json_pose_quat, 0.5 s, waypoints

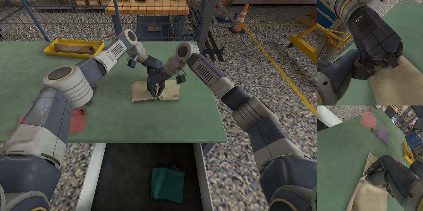R 560 12 877, 0 2 -100, 0 100 2, 0, tips 14 37 125, 22 51 126, 4 51 126, -12 48 122, -27 49 109. L 647 12 878, 0 -2 -100, 0 100 -2, 0, tips 15 -37 125, 22 -50 125, 4 -47 126, -13 -47 121, -28 -49 109. Base. Head 0 52. Camera 110 0 1370, 61 0 -79, 0 -100 0
{"right": {"position": [0.560, 0.012, 0.877], "rotation": [0.001, 0.001, -1.000, -0.009], "gripper": 0.000, "thumb": [0.014, 0.037, 0.125], "index": [0.022, 0.051, 0.126], "middle": [0.004, 0.051, 0.126], "ring": [-0.012, 0.048, 0.122], "little": [-0.027, 0.049, 0.109]}, "left": {"position": [0.647, 0.012, 0.878], "rotation": [0.000, 0.000, 1.000, -0.009], "gripper": 0.000, "thumb": [0.015, -0.037, 0.125], "index": [0.022, -0.050, 0.125], "middle": [0.004, -0.047, 0.126], "ring": [-0.013, -0.047, 0.121], "little": [-0.028, -0.049, 0.109]}, "base": [0.000, 0.000, 0.000], "head": [-0.001, 0.909]}

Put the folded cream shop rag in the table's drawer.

{"right": {"position": [0.560, 0.012, 0.903], "thumb": [0.016, 0.052, 0.121], "index": [0.021, 0.044, 0.123], "middle": [0.005, 0.046, 0.123], "ring": [-0.012, 0.046, 0.121]}, "left": {"position": [0.646, 0.012, 0.904], "rotation": [0.000, 0.000, 1.000, -0.010], "thumb": [0.016, -0.051, 0.121], "index": [0.021, -0.042, 0.123], "middle": [0.005, -0.044, 0.124], "little": [-0.027, -0.050, 0.109]}, "head": [-0.001, 0.918]}
